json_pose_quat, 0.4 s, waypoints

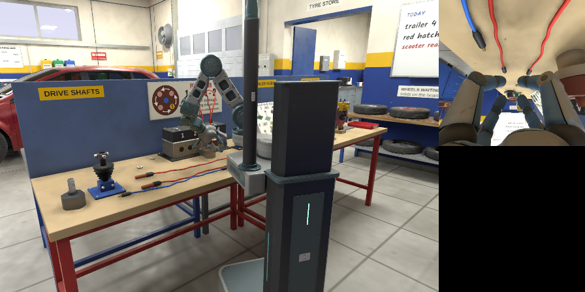R 399 153 115, 27 -69 -68, 83 -19 52, 38, tips 0 -28 158, 28 0 157, 0 28 158, -28 0 157. Base. Camera -991 535 500, 93 -25 -26, -26 -96 -1
{"arm": {"position": [0.399, 0.153, 0.115], "rotation": [0.393, 0.766, 0.502, -0.084], "gripper": 0.038, "thumb": [0.000, -0.028, 0.158], "index": [0.028, 0.000, 0.157], "middle": [0.000, 0.028, 0.158], "ring": [-0.028, 0.000, 0.157]}, "base": [0.000, 0.000, 0.000]}

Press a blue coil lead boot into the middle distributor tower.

{"arm": {"position": [0.397, 0.154, 0.116], "rotation": [0.393, 0.766, 0.503, -0.080], "index": [0.029, 0.000, 0.157], "middle": [0.000, 0.029, 0.158]}, "base": [-0.069, 0.000, 0.002]}
